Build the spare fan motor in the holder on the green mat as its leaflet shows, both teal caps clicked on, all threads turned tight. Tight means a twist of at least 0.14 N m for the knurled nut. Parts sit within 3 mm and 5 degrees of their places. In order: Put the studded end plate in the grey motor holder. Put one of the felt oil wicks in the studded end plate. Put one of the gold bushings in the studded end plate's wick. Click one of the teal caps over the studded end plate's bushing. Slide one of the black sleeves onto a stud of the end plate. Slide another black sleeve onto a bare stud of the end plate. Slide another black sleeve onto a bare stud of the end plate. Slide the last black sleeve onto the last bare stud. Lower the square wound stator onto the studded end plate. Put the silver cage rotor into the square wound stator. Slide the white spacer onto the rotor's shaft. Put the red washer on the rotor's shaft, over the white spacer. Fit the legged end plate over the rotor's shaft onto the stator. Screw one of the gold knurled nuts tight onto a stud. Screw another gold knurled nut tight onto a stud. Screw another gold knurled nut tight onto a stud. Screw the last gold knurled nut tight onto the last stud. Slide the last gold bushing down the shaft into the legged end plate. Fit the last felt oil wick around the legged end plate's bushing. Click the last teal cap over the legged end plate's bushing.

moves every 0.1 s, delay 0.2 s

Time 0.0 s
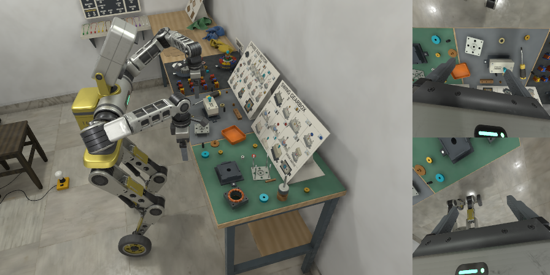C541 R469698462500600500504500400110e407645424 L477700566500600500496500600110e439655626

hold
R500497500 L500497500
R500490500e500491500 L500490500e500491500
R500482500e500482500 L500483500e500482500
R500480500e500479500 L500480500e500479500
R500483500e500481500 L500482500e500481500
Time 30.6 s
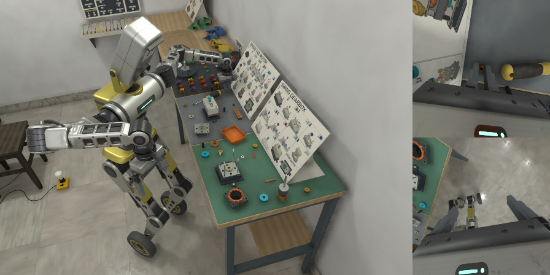C541 R445689413500600500450500413110e373636414 L519757647500600500403500474013e448687643

L498468464e498500500
L498476450e502498500
L497487442e509497499
L496492438500500501500e514501498
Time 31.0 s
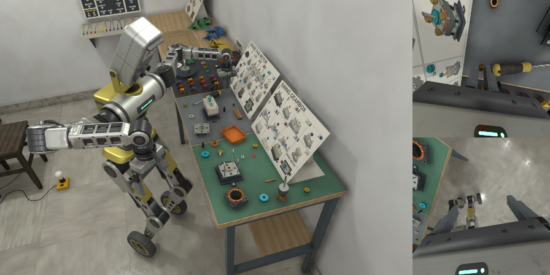C541 R445689413500600500450500413110e373636414 L518747642501600500403501474013e446686644

L497491437
L496491438
L496491438
L496492437
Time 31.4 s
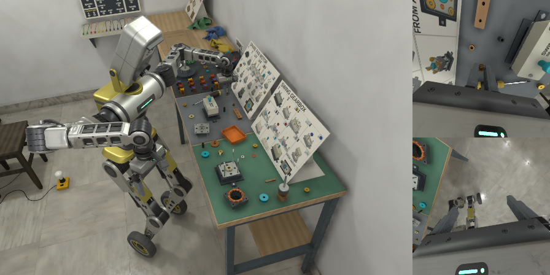C541 R445689413500600500450500413110e373636414 L517739613501600501403501474013e452685643

L497492437
L497491438
L496491438
L496491438
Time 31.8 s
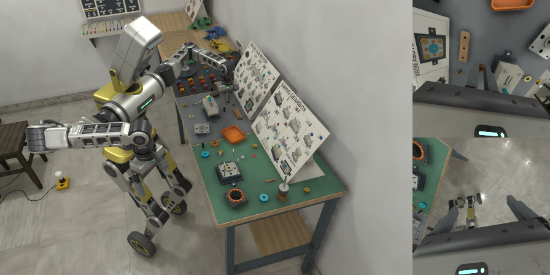C541 R445689413500600500450500413110e373636414 L516736588500600501403500474013e468681639

L497491438
L496491438499499500500e544485455
L496491439e540483450
L497490439e535485447
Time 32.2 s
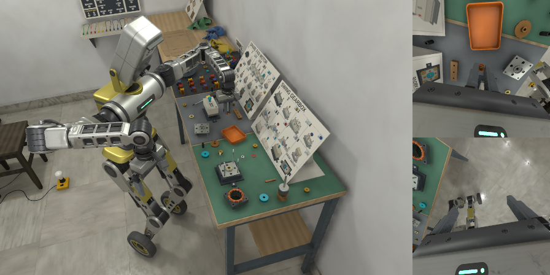C541 R445689413500600500450500413110e373636414 L515732557500600501403500474013e490677625

L496491438e530488443
L496491438e524489441
L496491438e518490440
L496491439
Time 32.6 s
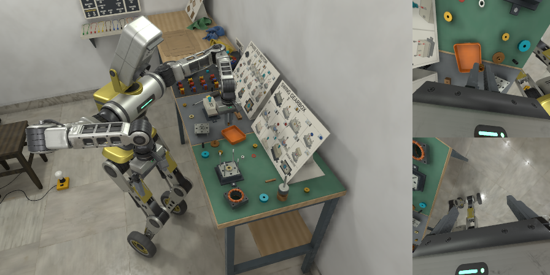C541 R445689413500600500450500413110e373636414 L514728530500600500404500473013e507670601

L497492439
L497491438
L497493440
L497506451
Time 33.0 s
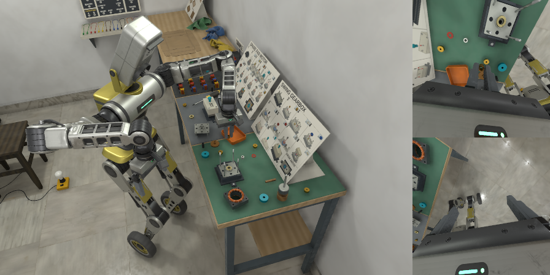C541 R445689413500600500450500413110e373636414 L513724503500600500404500474013e513667574

L499520465
L501530482
L501533495
L501526500
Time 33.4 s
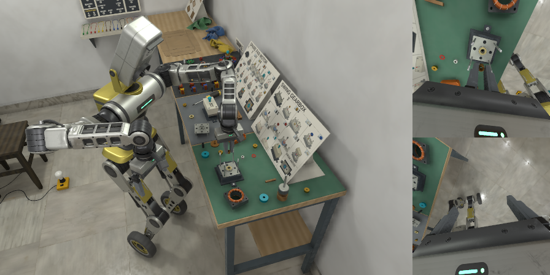C541 R445689413500600500450500413110e373636414 L512726481500600500404500473013e512668553

L501516501
L500508501
hold
hold
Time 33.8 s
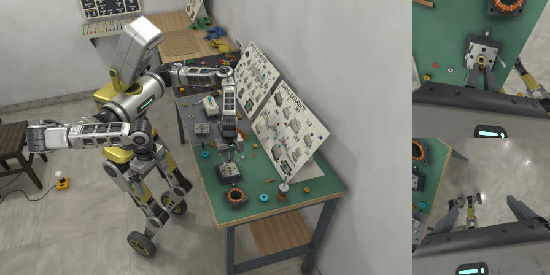C541 R445689413500600500450500413110e373636414 L512737479500600500404500474013e512674551

hold
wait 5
L500507500
L500514500
L500516499
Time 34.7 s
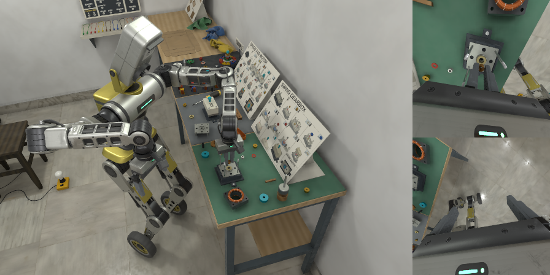C541 R445689413500600500450500413110e373636414 L512738479500600500404500474013e512674551

L500512499
L500506500
hold
hold
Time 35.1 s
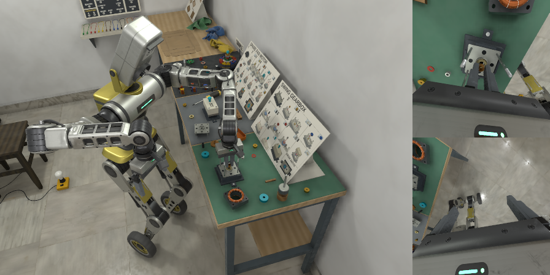C541 R445689413500600500450500413110e373636414 L512743479500600500404500474013e512677550

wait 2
L500503500
L499507500
L499508500e500501498
Re500497500 L500505500e500499498
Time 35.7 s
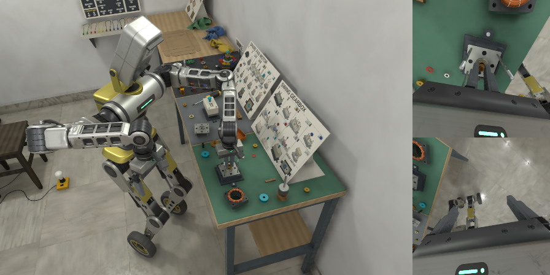C541 R445689413500600500450500413110e373636414 L512745479500600500404500474013e512678551

hold
L500501500
L500500500
hold
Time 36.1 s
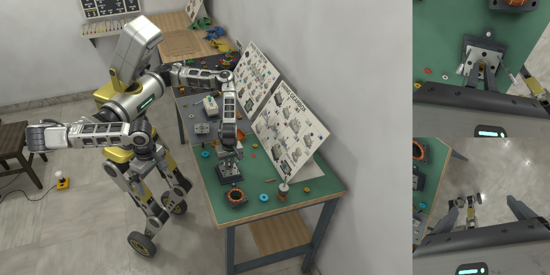C541 R445689413500600500450500413110e373635414 L512747479500600500404500474013e512678550

hold
L500501500
L500502500
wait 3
L500500500500500500510
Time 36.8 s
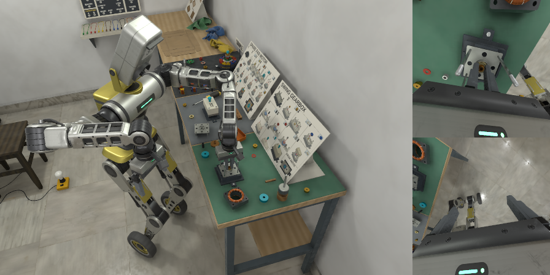C541 R445689413500600500450500413110e373635414 L512748479500600500404500474013e512678550

L500500500500500500507
hold
hold
hold
hold
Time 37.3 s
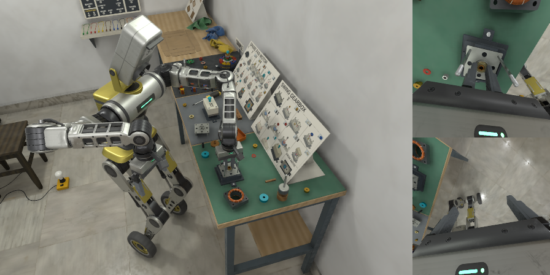C541 R445689413500600500450500413110e373635414 L512748479500600500404500474020e512678550

L500491500500500500530
L500480500
L500466500
L499456501
L494454508
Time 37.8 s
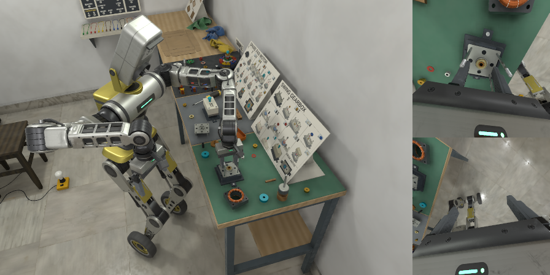C541 R445689413500600500450500413110e373635414 L512742479500600500404500474050e512676551

L487461516
L478485526
L470509535
L467521539
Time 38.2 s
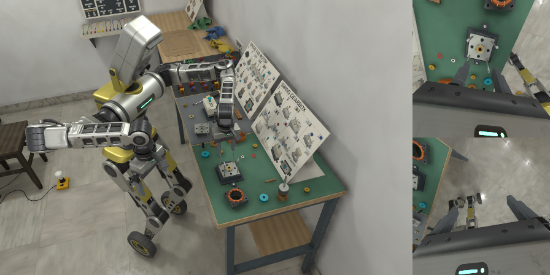C541 R445689413500600500450500413110e373635414 L508724484501600499404500474050e512667555

L467522540e503506529
L468523538501500501500e501504524
L470523535
L478525526
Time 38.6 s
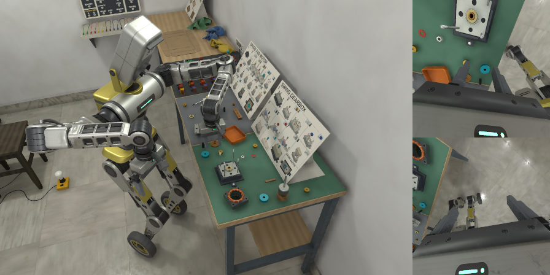C541 R445689413500600500450500413110e373635414 L493732501501600499404501474050e514668568

L487526516
L494521507
L498513502
L500506500
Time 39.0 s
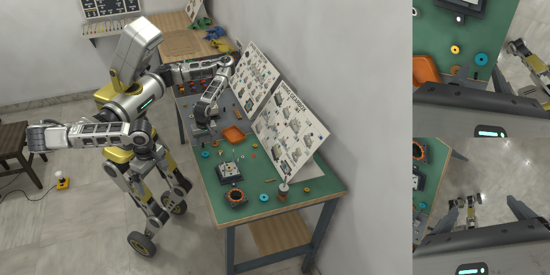C541 R445689413500600500450500413110e373636414 L485743510500600500404500474050e514673575

hold
hold
hold
L500510500
L500520500
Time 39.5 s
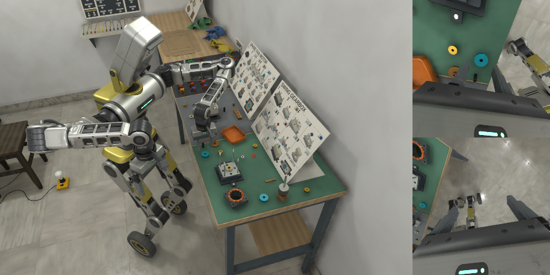C541 R445689413500600500450500413110e373636414 L485745511500600500404500474050e514675574

L500524501
L500523501
L500517500
L500511500
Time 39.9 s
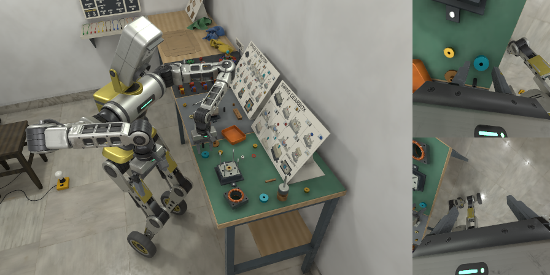C541 R445689413500600500450500413110e373636414 L485752511500600500404500474050e514679574

L500505500
hold
hold
L500500500500500500460
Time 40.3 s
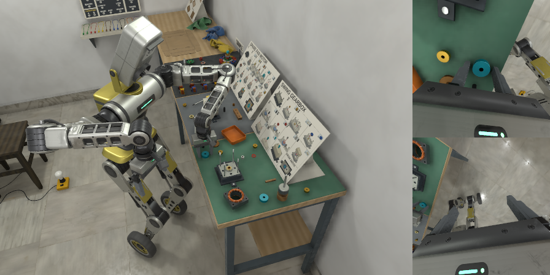C541 R445689413500600500450500413110e373636414 L485758511500600500404500474050e514682573

L500500500500500500460
L500500500500500500464
hold
hold
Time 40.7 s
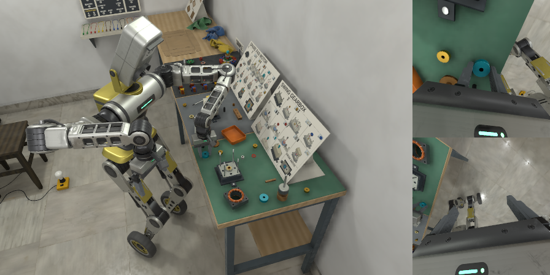C541 R445689413500600500450500413110e373636414 L485758511500600500404500474036e514682573

hold
L500489500
L500475500
L500459499e499476503
L502448498e498468504
L509447489e498472500
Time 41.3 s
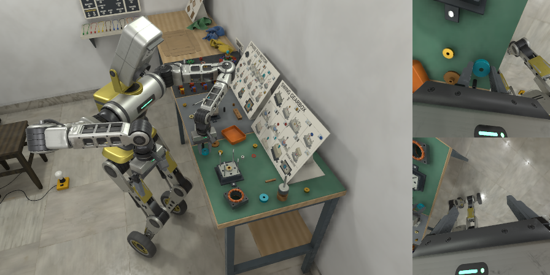C541 R445689413500600500450500413110e373636414 L485750511500600500404500474036e514679574

L518453478e498479491
L528466466e498486479
L536478457e498492471
L539484453e496494463
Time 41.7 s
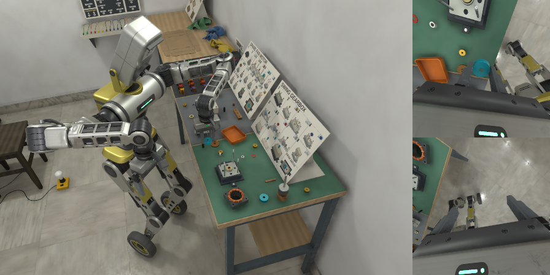C541 R445689413500600500450500413110e373635414 L491728504500600500404500474036e513667573

L538488455e495498464
L531501463
L524516472
L514528484
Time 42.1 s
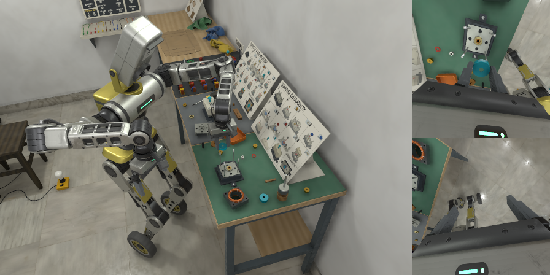C541 R445689413500600500450500413110e373635414 L507722485499600501404499474036e512665558

L505533495
L501527500
L500517501
L500509501
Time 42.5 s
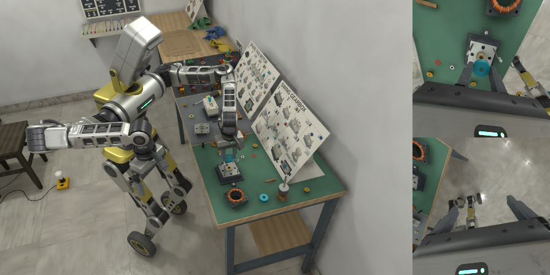C541 R445689413500600500450500413110e373636414 L512733479500600500404500474036e512671551

hold
hold
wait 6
L500509500
L499518500
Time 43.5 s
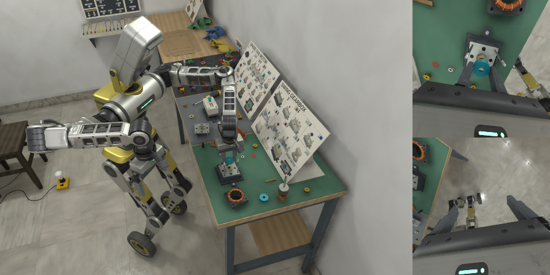C541 R445689413500600500450500413110e373636414 L512737479500600500404500474036e512673551

L499522500
L500520500
L500515500
L500509500
